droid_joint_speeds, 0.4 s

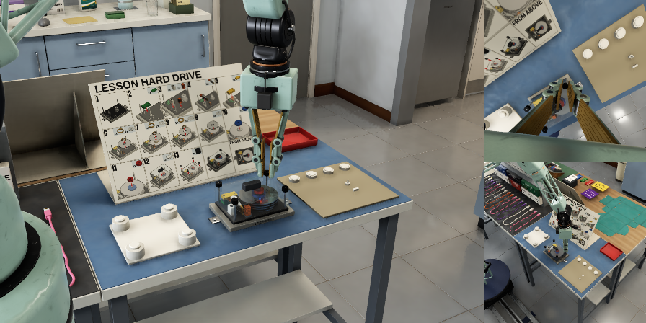R joints -13 57 97 -1 26 167, 822 179 81, 0 -1 -100, 44 -90 0, 14. Torso joints 288. Base. Camera -110 -517 665, 69 57 -44, 64 -77 0

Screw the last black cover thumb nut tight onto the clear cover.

[0.01, 0.00, 0.01, 0.03, -0.01, -0.02, 0.84, 0.000, 0.000, 0.000, 0.000]
